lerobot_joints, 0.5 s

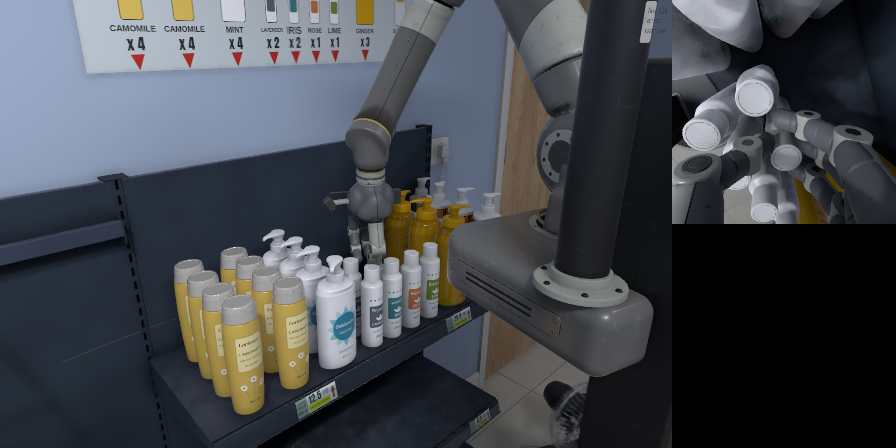R joints 3 31 20 125 -43 30 53, 502 103 179, 10 -5 -99, 96 -24 10, 22, tips 0 -22 174, 30 -3 172, 0 24 178, -30 14 178. Torso joints 892. Base. Camera -368 568 601, 86 -38 -33, -41 -91 -3
{"j1.pos": 2.5, "j2.pos": 30.8, "j3.pos": 20.4, "j4.pos": 124.7, "j5.pos": -42.5, "j6.pos": 29.5, "j7.pos": 53.1, "grip.pos": 14, "thumb_x.pos": 0.0, "thumb_y.pos": -21.6, "thumb_z.pos": 174.2, "index_x.pos": 30.3, "index_y.pos": -3.0, "index_z.pos": 171.9, "middle_x.pos": 0.0, "middle_y.pos": 23.6, "middle_z.pos": 178.1, "ring_x.pos": -30.3, "ring_y.pos": 13.9, "ring_z.pos": 177.7, "t1.pos": 892.0, "forward.pos": 0.0, "left.pos": 0.0, "turn_left.pos": 0.0}

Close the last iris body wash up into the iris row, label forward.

{"j1.pos": 2.6, "j2.pos": 31.0, "j3.pos": 20.4, "j4.pos": 124.4, "j5.pos": -42.6, "j6.pos": 29.6, "j7.pos": 52.9, "grip.pos": 25, "thumb_x.pos": 0.0, "thumb_y.pos": -32.2, "thumb_z.pos": 174.4, "index_x.pos": 30.3, "index_y.pos": 10.7, "index_z.pos": 174.0, "middle_x.pos": 0.0, "middle_y.pos": 33.6, "middle_z.pos": 177.9, "ring_x.pos": -30.3, "ring_y.pos": 25.4, "ring_z.pos": 177.6, "t1.pos": 892.1, "forward.pos": 0.0, "left.pos": 0.0, "turn_left.pos": 0.0}
